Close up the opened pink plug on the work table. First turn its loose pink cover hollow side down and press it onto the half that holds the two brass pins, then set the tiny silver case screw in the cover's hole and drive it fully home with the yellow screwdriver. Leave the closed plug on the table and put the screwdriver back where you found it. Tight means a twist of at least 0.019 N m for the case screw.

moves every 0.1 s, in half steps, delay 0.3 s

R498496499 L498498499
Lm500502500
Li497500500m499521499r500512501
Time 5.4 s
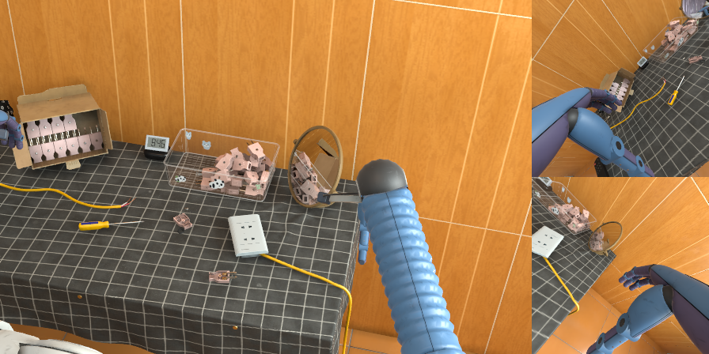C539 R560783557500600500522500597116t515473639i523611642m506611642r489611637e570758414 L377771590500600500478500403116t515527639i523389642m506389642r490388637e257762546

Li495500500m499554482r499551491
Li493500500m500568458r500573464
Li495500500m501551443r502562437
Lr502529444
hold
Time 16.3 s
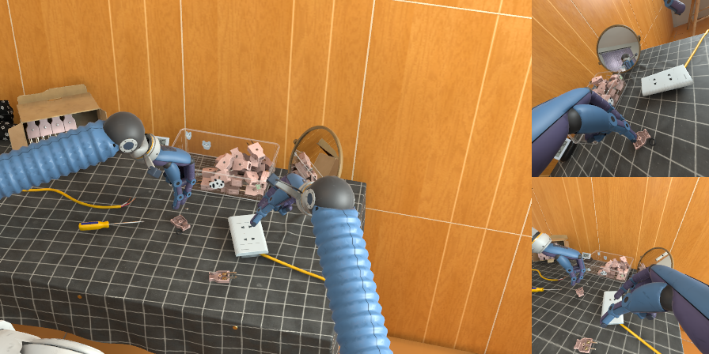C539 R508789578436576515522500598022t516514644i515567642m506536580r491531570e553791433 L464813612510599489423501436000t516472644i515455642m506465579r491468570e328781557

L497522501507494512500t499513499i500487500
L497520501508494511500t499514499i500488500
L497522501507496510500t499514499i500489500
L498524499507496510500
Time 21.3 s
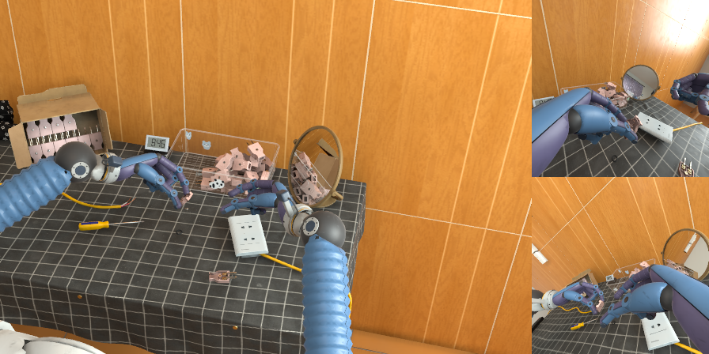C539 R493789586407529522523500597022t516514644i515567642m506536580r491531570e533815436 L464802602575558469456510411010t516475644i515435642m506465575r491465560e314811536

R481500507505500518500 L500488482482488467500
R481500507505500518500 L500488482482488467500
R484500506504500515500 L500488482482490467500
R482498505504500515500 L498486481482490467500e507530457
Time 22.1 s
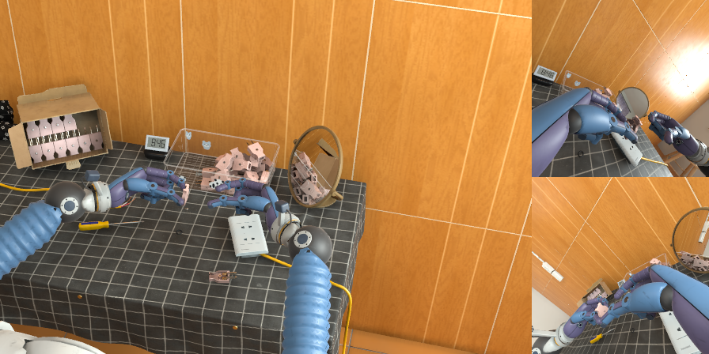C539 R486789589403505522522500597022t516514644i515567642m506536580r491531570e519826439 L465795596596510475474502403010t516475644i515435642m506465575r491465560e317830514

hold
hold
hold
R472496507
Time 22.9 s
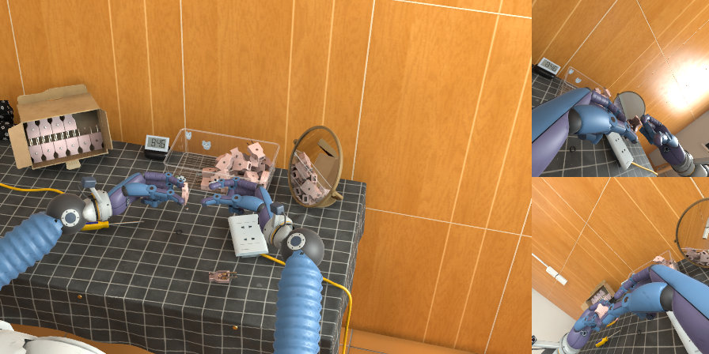C539 R482789591402500522522500598022t516514644i515567642m506536580r491531570e516827440 L466794595598500478478499402010t516475644i515435642m506465575r491465560e317831511

R468498507
R483496503
hold
R496496498
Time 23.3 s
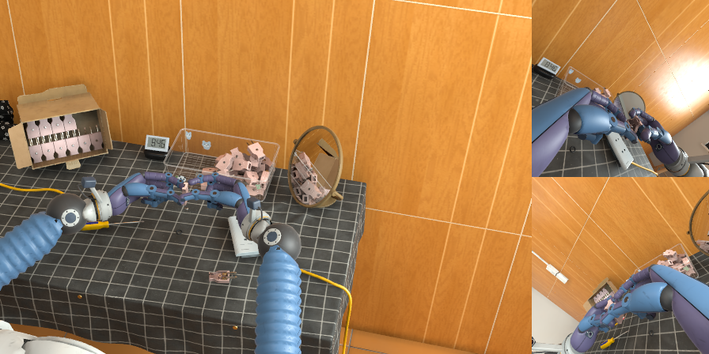C539 R471790595402500522522500598022t516514644i515567642m506536580r491531570e512829443 L466794595597500478478499403010t516475644i515435642m506465575r491465560e317831511

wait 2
Rt499504500i500496500
Rt499505500i500495500
Ri500495500
Rt499505500i500495500
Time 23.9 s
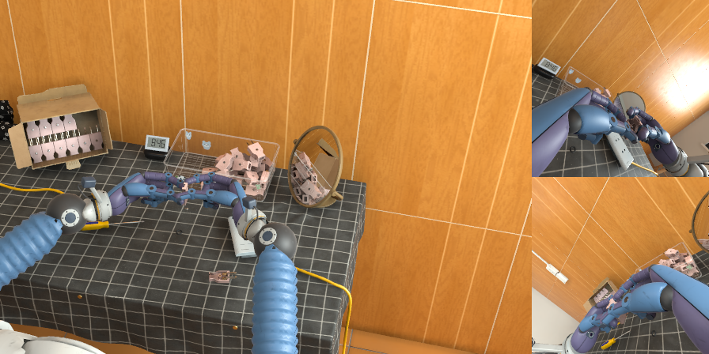C539 R470790595403500522522500597022t516514644i515567642m506536580r491531570e511829444 L466794595598500478478499402010t516475644i515435642m506465575r491465560e317831511

Rt499505500i500495500
Ri500494500 Lt497495500m500500496
Rt499500500i500497500
Rt498504500i500496498r500500499
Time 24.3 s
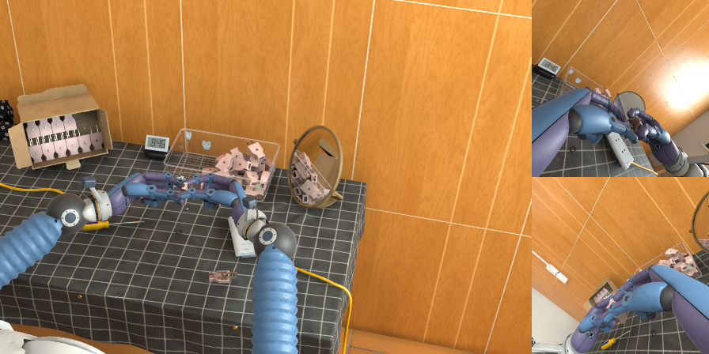C539 R470790595403500522522500597017t516517644i515562642m506536580r491531570e511829444 L466794595598500478478499402010t516475644i515435642m506465575r491465560e317831511

Rt499508501i501493497m500499496r500500496
hold
Rt499509500i500494498m501500496r500500496
Rm501500496r500501496
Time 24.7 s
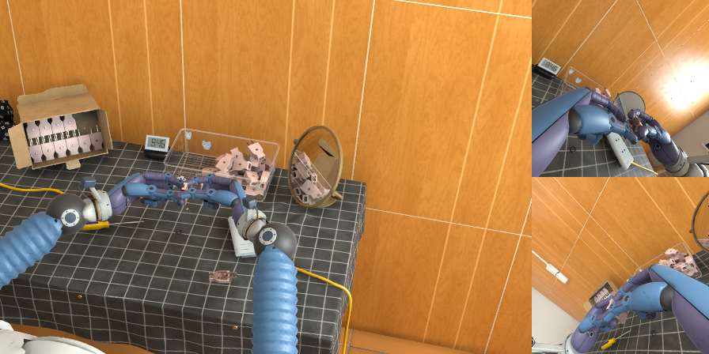C539 R470790595403500522522500597014t516518644i515559643m506536580r491531570e511829444 L466794595598500478478499402010t515475644i515435642m506465574r491465560e317831511

hold
Ri501493498m500500496r500501497 Lt500493500i501505499m501500496
Rr500501497
Rm500500496r500501497 Lt500495500i501504499m501500497
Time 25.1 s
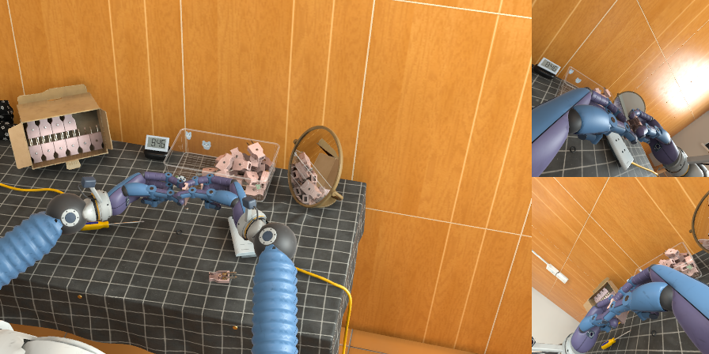C539 R470790595402500522522500598011t516521645i515558642m507536577r491532565e511829444 L466794595598500478478499403007t515474644i515437642m506465574r491465560e317831511

Rm500500496r500501497 Lt500499500i500502499m500500499
Lt499501500i499500500m499500500
Rm500500496r500502498 Lt499502500i499499500
hold
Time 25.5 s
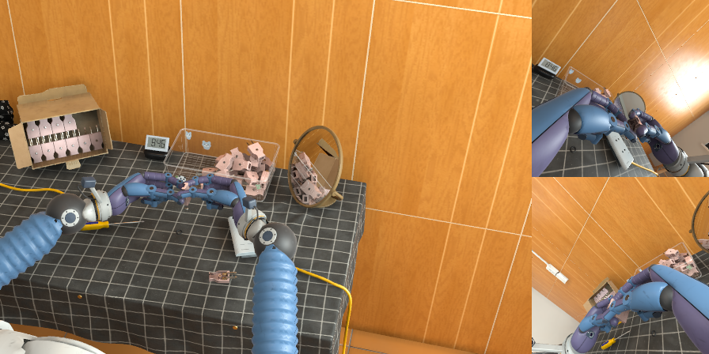C539 R470790595403500522522500597011t516521645i515558642m506537575r491533561e511829444 L465794595598500478478499402007t516473644i515437642m506465574r491465560e317831511

Lt499502500i500498500m501500499
Rt500507501m501500496 Lt499504500i500496500
Lt499507500i500493500m501501501r500501503
Lt499508500i500493500m500500503r500502506
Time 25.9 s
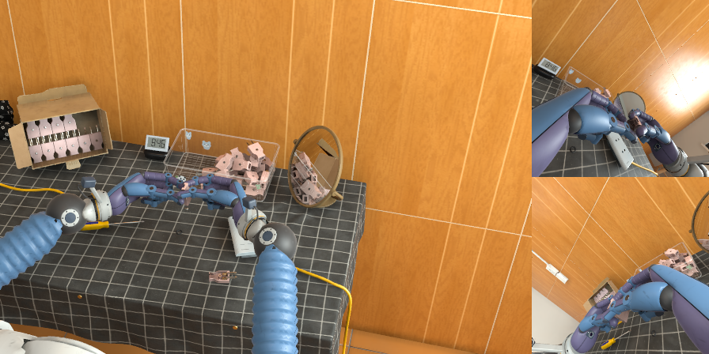C539 R470790595403500522522500597011t516521644i515558642m506537572r491535558e511829444 L465794595598500478478499402009t516475644i515436642m505465575r491465560e317831511

Li500497500r500501507
Rt499506500m500500497 Lt499504500i501501501m501500503r500502506
Li500503501m501500503r500501504
Li500503500r500501503
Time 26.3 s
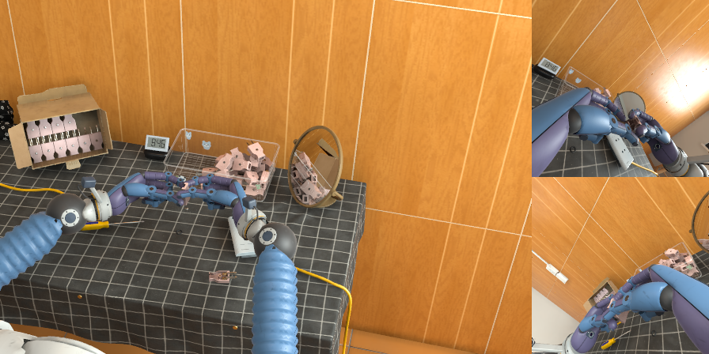C539 R470790595403500522522500597011t517522645i515558642m507537570r491536558e511829444 L466794595598500478478499402017t516480645i515430642m506466576r491467563e317831511

L494496499i500503500m500499503
L489496499
L479496503i500501500
L466496506
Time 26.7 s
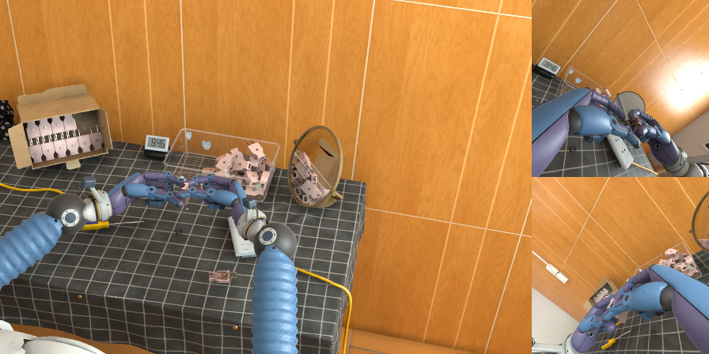C539 R470790595403500522522500597011t516521645i515558642m506537569r491536558e511829444 L466794595598500478478499402019t517483645i515431643m506466578r491468569e317831511

L448500511
L439504511
L457502506
hold
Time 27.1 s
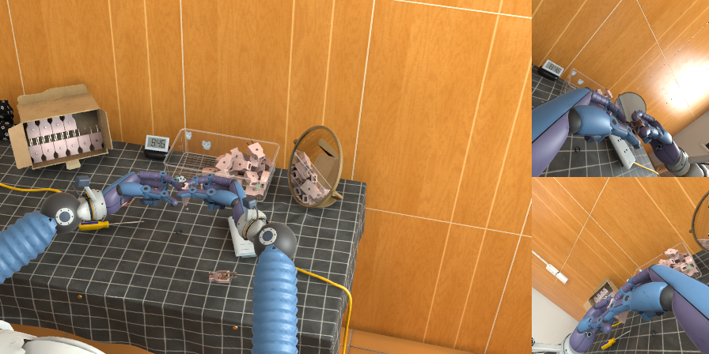C539 R470790595403500522522500597011t516521645i515558642m506537569r491536558e511829444 L462794596598500478478499402019t517483645i515433642m506466579r491468570e313831511

hold
hold
hold
R503500493498498486500 L500498487502498505500
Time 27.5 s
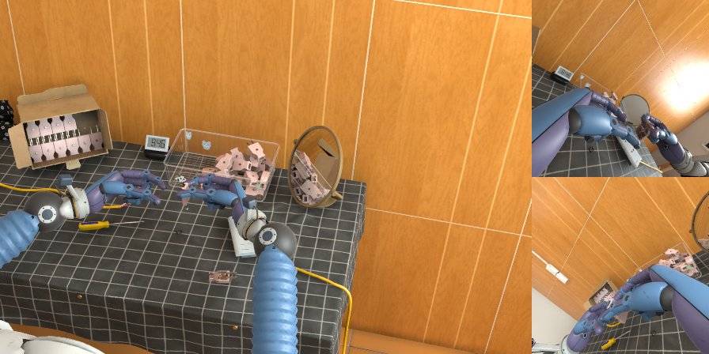C539 R470790595403500522522500597011t516521645i515558642m506537569r491536558e511829444 L453795597598500478478499402019t516484645i515433642m506466579r491468570e305829512

R509502485496496471500 L501502478500496513500
R514502480495494463500 L504504473501494516500
R511506481495494463500i500494498m500500497 L504502473501494516500
R510508483495494463500 L503502475500494518500
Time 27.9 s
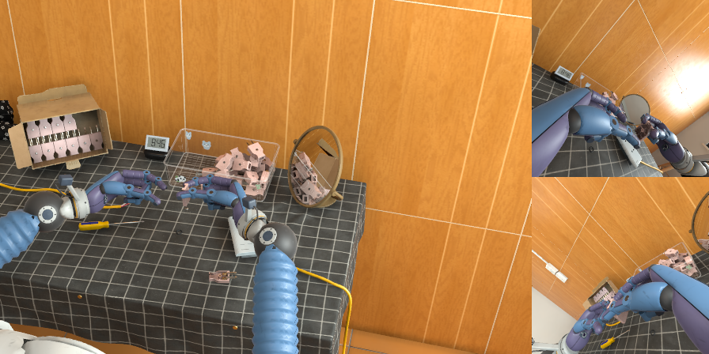C539 R470791594402504522522500598011t516521645i515558642m506537569r491536558e513828443 L454796597598502478478500402019t516484645i515433642m506466579r491468570e305830511

R511506481495494463500 L501504474500494518500
R511504481495494463500 L504502473501496516500e513510486
R511504481495494463500 L503504475501496516500
R508506482495494463500 L503504475502494519500
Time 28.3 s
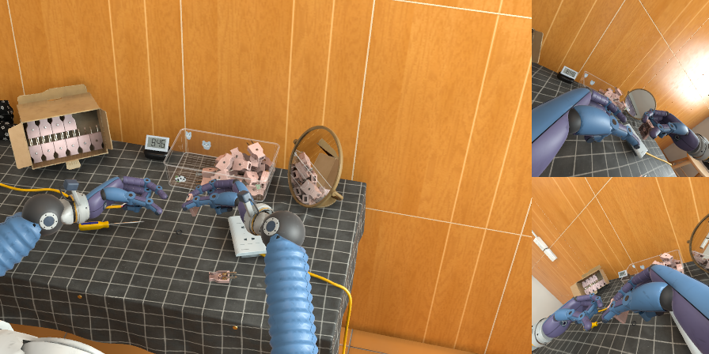C539 R473794590406530517517498598011t516521645i515558642m506537568r491536558e526819442 L455798592597514482483497402019t516484645i515433642m506466579r491468570e311835504

R508506482495494463500 L503504475502494519500
R508506482495494463500 L504502473500494518500e511502496
R508506482495494463500 L504502473501494516500e499496506
R507506481495494463500 L503502475501496516500e497494512
